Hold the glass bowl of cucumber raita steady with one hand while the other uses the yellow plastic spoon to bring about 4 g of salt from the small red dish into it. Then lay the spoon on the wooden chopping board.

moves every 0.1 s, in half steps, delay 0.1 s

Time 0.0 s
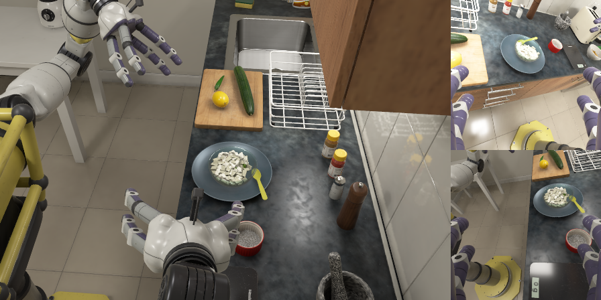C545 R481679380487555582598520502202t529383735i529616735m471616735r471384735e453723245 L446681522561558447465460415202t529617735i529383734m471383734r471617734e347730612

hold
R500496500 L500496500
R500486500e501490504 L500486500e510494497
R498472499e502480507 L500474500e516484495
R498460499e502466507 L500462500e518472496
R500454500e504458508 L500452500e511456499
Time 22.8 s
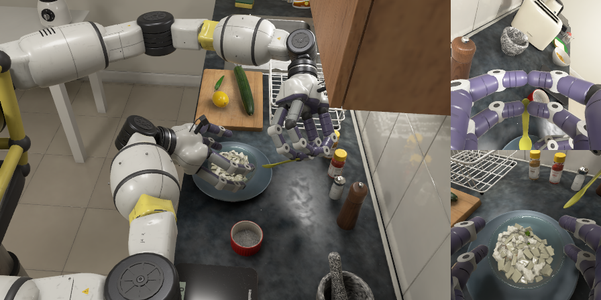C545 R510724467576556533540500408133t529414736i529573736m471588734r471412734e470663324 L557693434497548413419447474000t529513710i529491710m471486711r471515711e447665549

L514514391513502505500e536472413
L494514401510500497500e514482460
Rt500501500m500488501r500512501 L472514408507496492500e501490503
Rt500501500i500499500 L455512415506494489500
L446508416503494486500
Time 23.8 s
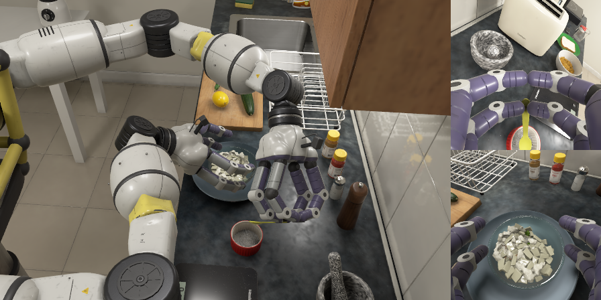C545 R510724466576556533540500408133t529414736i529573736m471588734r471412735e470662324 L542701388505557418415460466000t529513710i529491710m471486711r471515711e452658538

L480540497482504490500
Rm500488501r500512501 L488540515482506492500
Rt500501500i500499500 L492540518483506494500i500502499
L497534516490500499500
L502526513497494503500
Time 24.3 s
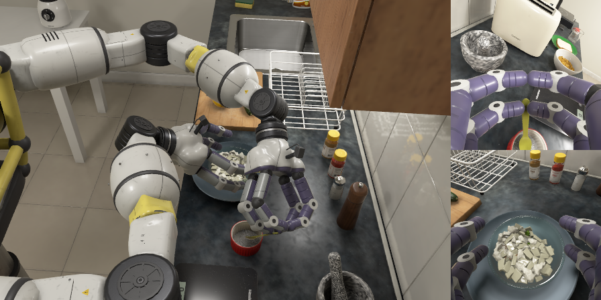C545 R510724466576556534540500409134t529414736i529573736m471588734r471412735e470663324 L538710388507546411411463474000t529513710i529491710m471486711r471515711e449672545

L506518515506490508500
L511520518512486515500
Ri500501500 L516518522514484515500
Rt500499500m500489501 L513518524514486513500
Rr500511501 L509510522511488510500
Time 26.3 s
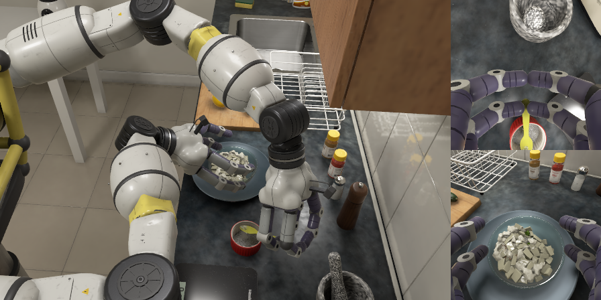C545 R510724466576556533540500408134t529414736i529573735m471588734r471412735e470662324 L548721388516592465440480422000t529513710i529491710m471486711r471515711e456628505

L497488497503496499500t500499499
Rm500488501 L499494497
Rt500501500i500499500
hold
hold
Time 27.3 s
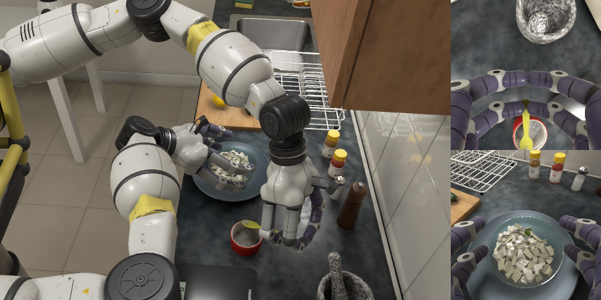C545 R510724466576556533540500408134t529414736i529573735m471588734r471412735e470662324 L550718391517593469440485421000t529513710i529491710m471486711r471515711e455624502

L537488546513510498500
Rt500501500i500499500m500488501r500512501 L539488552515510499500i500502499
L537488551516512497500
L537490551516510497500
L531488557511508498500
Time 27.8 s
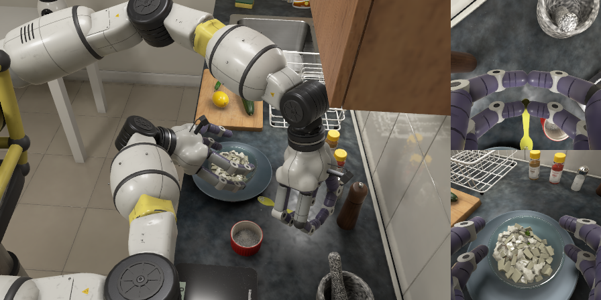C545 R510724466576556533540500408133t529414736i529573735m471588734r471412734e470662324 L559715404515596478432494427000t529513710i529491710m471486711r471515711e456625498

Rt500499500i500501500 L523488563506506500500
Rm500489501r500511501 L509488577495502502500
L499490589486498504500e485502594
L489490600477496505500e477506621
Rr500512501 L483490600473496505500
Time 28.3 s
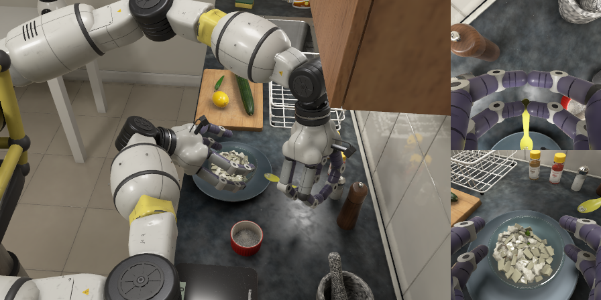C545 R510724466576556534540500408135t529413736i529573735m471588734r471412735e470663324 L562712423513596475430491430000t529513710i529491710m471486711r471515711e455626508

Rt500501500i500499500m500488501 L475486591471496505500
L464486581472498503500
L447482562471502498500
L436480546468504495500
L429478539468506493500e431534628
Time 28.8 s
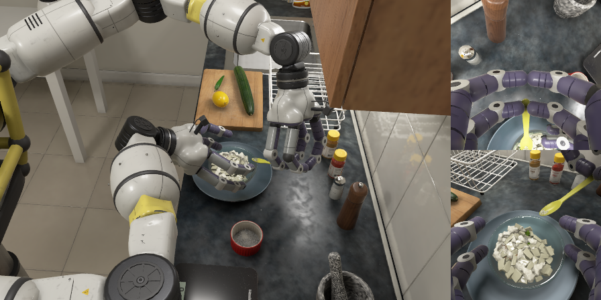C545 R510724466576556534540500409133t529414736i529573735m471588734r471412735e470663324 L553708442514587452430474433000t529513710i529491710m471486711r471515711e445631543

Rt500499500i500501500m500489501 L431478535468510493500t500498499i500503499e431544614
Rr500511501 L441478530466512495500e442560596
L455482527465514498500e453572575
L469486521464518500500i500502499e472578550
Rm500488501 L482488515461522502500t500499500e488582528
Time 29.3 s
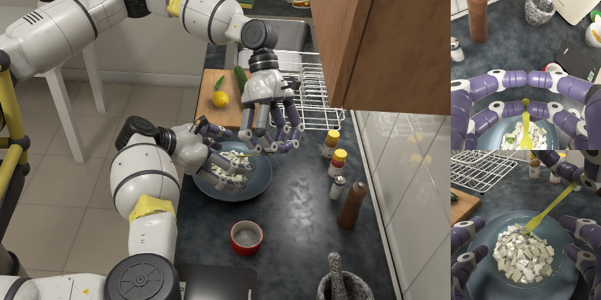C545 R510724466576556534540500409135t529413736i529573735m471588734r471412735e470663324 L538702450515570430423463447000t529513710i529491710m471486711r471515711e428642572

Rt500501500i500499500r500512501 L488490515461522502500e497584516
L492492518464520500500
L490492518464520500500
L490494516466518501500
L498496512472514501500t500499499
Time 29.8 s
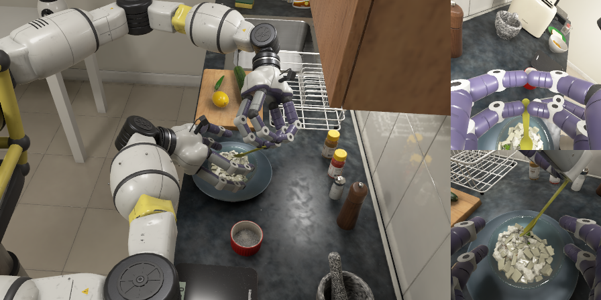C545 R510724466576556533540500408133t529414736i529573735m471588734r471412735e470662324 L534697453500545410416452476000t529513710i529491710m471486711r471515711e426661577

Ri500501500r500511501 L504496506483510500500i500501499
Rt500499500m500489501 L522490493494502500500
L545486480504496501500
L564482469510492501500e543464454
L576480458515490501500i500502499
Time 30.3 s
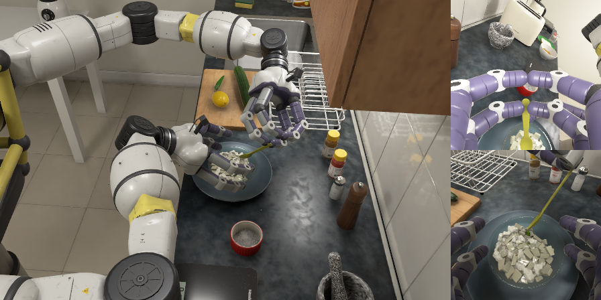C545 R510724466576556533540500408134t529414736i529574735m471589734r471412735e470662324 L540695453497537407416450482000t529513710i529491710m471486711r471515711e430668572

Rt500501500i500499500m500488501r500512501 L570486444516492501500
L561494426518496504500
L551504407517500506500
L539508393514504507500e561468390
Ri500501500r500511501 L525512390513506506500
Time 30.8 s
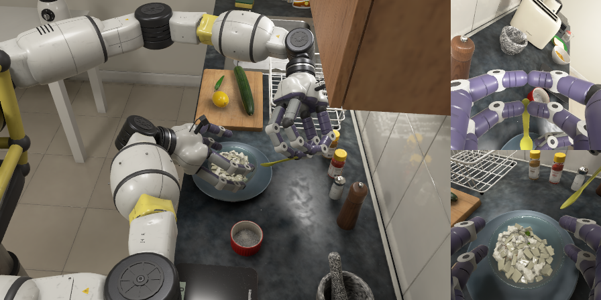C545 R510724466576556533540500408133t529414736i529573735m471588734r471412734e470662324 L556693435496548413418449475000t529513710i529491710m471486711r471515711e446659551

Rt500499500m500489501 L514510393511508504500
L491512397509512499500
L468510402503516492500
L446508405498520487500
Ri500499500m500488501r500512501 L437506413496524486500e503502486
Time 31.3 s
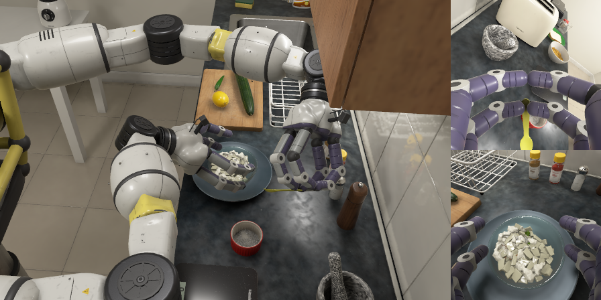C545 R510724466576556533540500408135t529413736i529574735m471588734r471412735e470663324 L553696408485553417415450483000t529513710i529491710m471486711r471515711e457657525

Rt500501500 L432506413496526488500
L432506415494526487500
L429510418494526487500t500498499i500503499
L435510429493524489500
Rt500499500i500501500r500511501 L447516444490522492500
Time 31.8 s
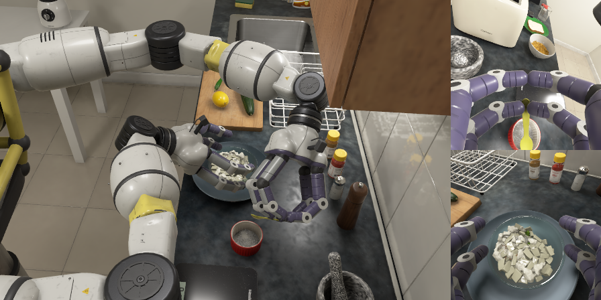C545 R510724466576556533540500408133t529414736i529573735m471588734r471412734e470662324 L534698387473553419408461505000t529513710i529491710m471486711r471515711e458659520

Rm500489501 L466526465485518495500i500502499
L486538493482514498500e500552494
L500544513481508500500e500558500
Ri500499500m500488501 L506540519482504502500t500499500e499554502
Rt500501500r500512501 L507534517487502502500
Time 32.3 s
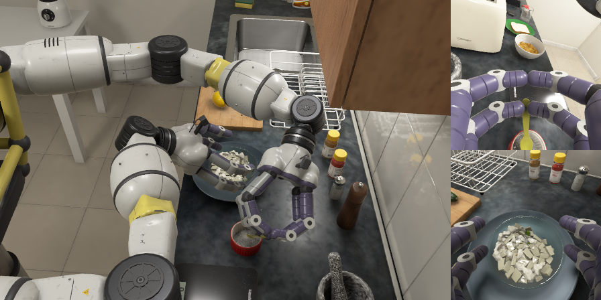C545 R510724466576556533540500408135t529413736i529574735m471588734r471412735e470663324 L528706382465544417408467521000t529513710i529491710m471486711r471515711e459669517

L508530513497498503500
L512520508505492504500t500499499i500501499
L514516509515490505500
Ri500501500r500511501 L516516508520490505500
Rt500499500m500489501 L519516506520490505500
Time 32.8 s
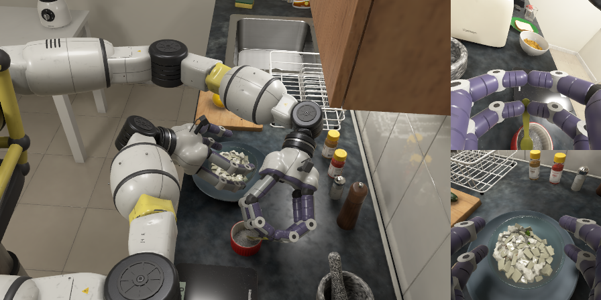C545 R510724467576556533540500408133t529414736i529573735m471588734r471412735e470662324 L531712385467544416408463516000t529513710i529491710m471486711r471515711e459674519

L517514506520490503500i500502499
L510512501522490499500
L504506489523492495500
Rt500501500i500499500m500488501r500512501 L500508477528490493500
L499510472535490491500
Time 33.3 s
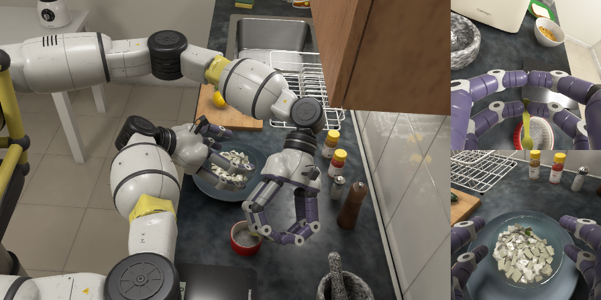C545 R510724467576556533540500408135t529413736i529574735m471588734r471412735e470662324 L534716385474559423408461502000t529513710i529491710m471486711r471515711e459665517

L501514473537488490500e503420467
L502516471537488490500e500412456
Ri500501500r500511501 L503518473537488490500e499420447
Rt500499500m500489501 L501516473537488490500
L502512475535486491500
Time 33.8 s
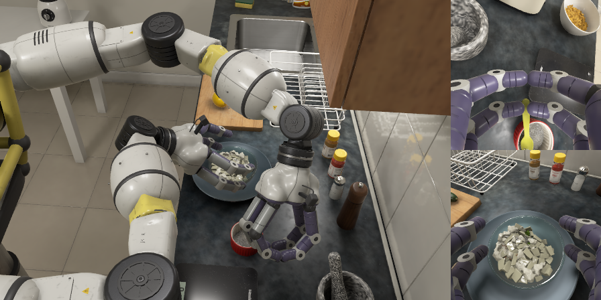C545 R510724466576556533540500408133t529414736i529573735m471588734r471412735e470662324 L535721379486582444406471481000t529513710i529491710m471486711r471515711e460647507

L500506481532486492500
L499492489523488493500
Rt500501500i500499500m500488501r500512501 L498480493516490495500
L498476499510492495500
L498482499505494498500t500498499i500503499
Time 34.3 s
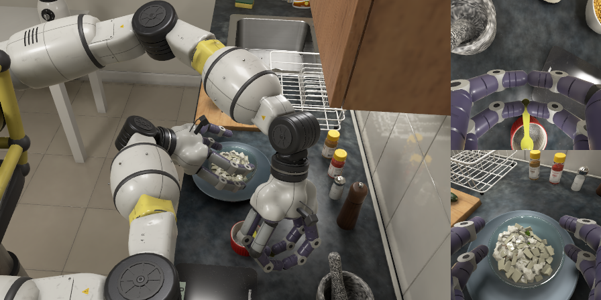C545 R510724467576556533540500408134t529414736i529573735m471588734r471412735e470663324 L535721376496592462408482465000t529513710i529491710m471486711r471515711e458633494

L498488499
hold
Rt500499500i500501500m500489501r500511501 Li500502499
hold
hold
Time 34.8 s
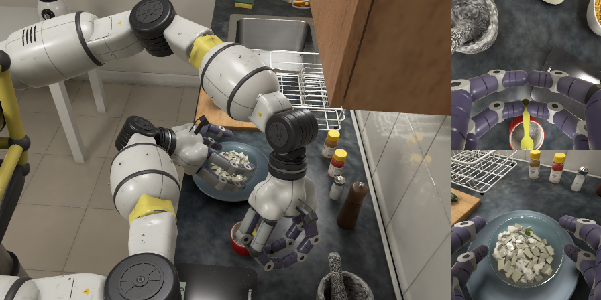C545 R510724466576556533540500408134t529414736i529573735m471588734r471412735e470663324 L535719376498593463409483463000t529513710i529491710m471486711r471515711e458630494

L511498510503496499500
Ri500499500m500488501r500512501 L525496526505492498500t500499500
Rt500501500 L545492547508486496500i500501499
L559492563510480495500e495478496
L568488572513476494500
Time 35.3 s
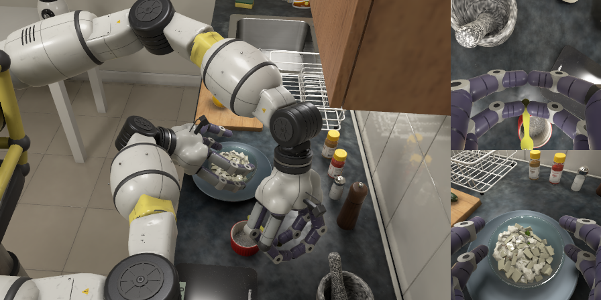C545 R510724466576556533540500408134t529414736i529573735m471588734r471412735e470663324 L542718383502594467411486456000t529513710i529491710m471486711r471515711e457628494

L569486577515476494500t500499499i500502499
Rt500499500i500501500m500489501r500511501 L569486581516474495500
L569488583515476494500
L554486582508478494500
L538486591501482496500e494486542
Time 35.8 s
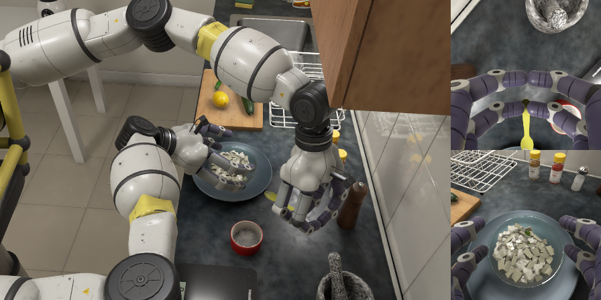C545 R510724466576556533540500408134t529414736i529573735m471588734r471412735e470663324 L561715404511597478423495437000t529513710i529491710m471486711r471515711e456625492

Ri500499500r500512501 L516488596491488501500e487490580
Rt500501500m500488501 L500488599482492502500e484500615
L488490602475494504500e477510636
L480488597471496505500e472518638
L467486584469498504500e460520641
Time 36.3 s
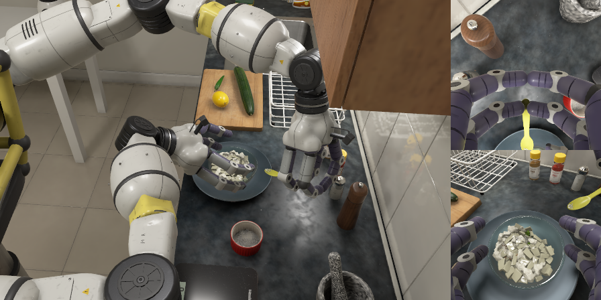C545 R510724466576556534540500409133t529414736i529573735m471588734r471412735e470663324 L563711429512594467430485431000t529513710i529491710m471486711r471515711e453624514

Rt500499500i500501500 L454484567468502500500e452524640
Rm500489501r500511501 L440480551470504496500
L431476542468506493500
L431476534467508493500
Rm500488501 L436480533466512495500
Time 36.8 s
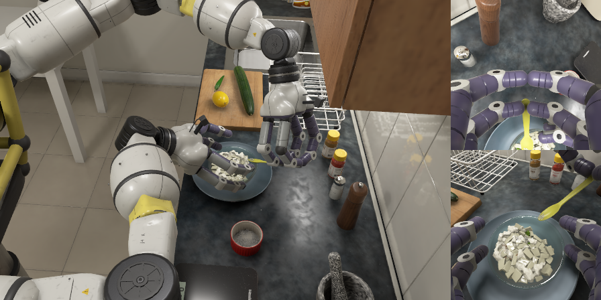C545 R510724466576556534540500409134t529413736i529573735m471588734r471412735e470663323 L549705443516581444427471438000t529513710i529491710m471486711r471515711e440629551

Rt500501500i500499500r500512501 L452484530465516497500
L467484522465518498500
L480488516463520502500t500498500i500503499e488580534
L486488516461522502500e497582520
Ri500501500 L490490518462522500500
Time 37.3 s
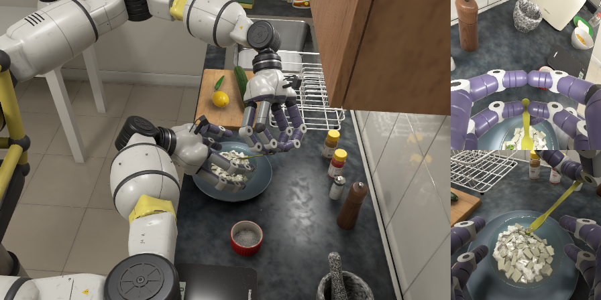C545 R510724466576556534540500409133t529414736i529573735m471588734r471412735e470663324 L539700448510561421419459458000t529513710i529491710m471486711r471515711e428646572

Rt500499500r500511501 L489492520462522500500t500499499i500502499
Rm500489501 L492492518464518500500
L495496515470516500500
L505494504483510500500
Rt500501500i500499500m500488501r500512501 L520492492
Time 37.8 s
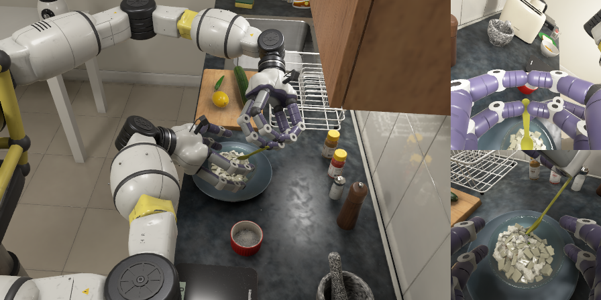C545 R510724467576556533540500408135t529413736i529574735m471589734r471412735e470663324 L536697453496537407414451484000t529513710i529491711m471486711r471515711e429664574

L541486478502496501500
L562484468510492501500e537470454
L572482457515492501500e547456438
Ri500501500r500511501 L573482442516492501500e553454425
Rt500499500 L560494423516496503500e558462412
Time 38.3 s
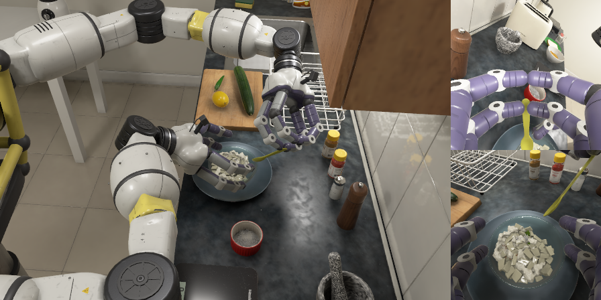C545 R510724466576556533540500408133t529414736i529573735m471588734r471412735e470662324 L550693446499541409415451479000t529513710i529491711m471486711r471515711e438661563

Rm500489501 L549502407517500506500
L536510394516502508500
R500500500500500500500 L526512393514502507500
Rt500501500i500499500m500488501r500512501 L515514401513496505500
L503516417514486503500e505468479
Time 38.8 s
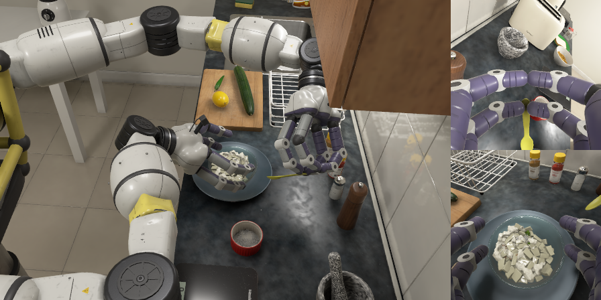C545 R510724467576556533540500408135t529413736i529574735m471588734r471412735e470662324 L560695422493552415418448475000t529513710i529491711m471486711r471515711e453655535

L487516432511478499500e484460528
L476516445510470497500
L468516453508468494500
Rt500499500i500501500m500489501r500511501 L463516454508468494500
L461516453508468496500
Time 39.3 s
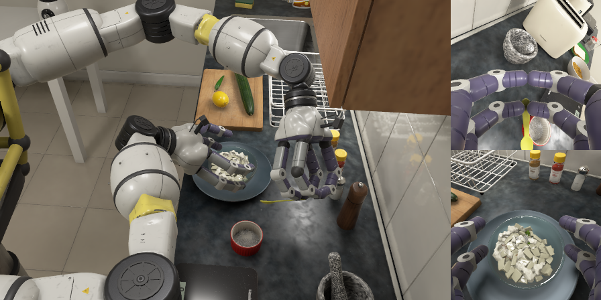C545 R510724466576556533540500408133t529414736i529573735m471588734r471412735e470662324 L556700405511560421426452453000t529513710i529491711m471486711r471515711e451645537

L461514453508470496500
L461516455508470496500
Ri500499500m500488501 L459518459508472496500
Rt500501500r500512501 L464528471504480499500
L471540480502488501500e492446468
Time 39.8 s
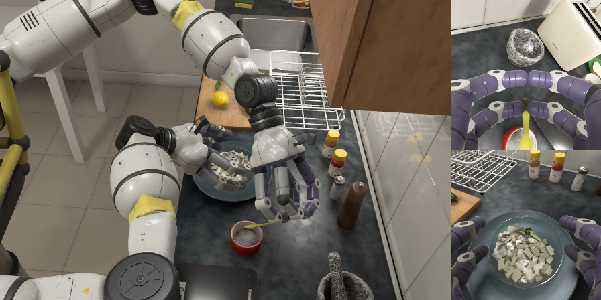C545 R510724466576556533540500408134t529413736i529573735m471588734r471412735e470662324 L548705394533564431441457432000t529513710i529491711m471486711r471515711e444623538

L481552494499496502500e502494488
L485556499497502501500e509532510
Rt500499500i500501500m500489501r500511501 L490550505496504501500e511546518
L490542503497506503500
L492532499500506506500
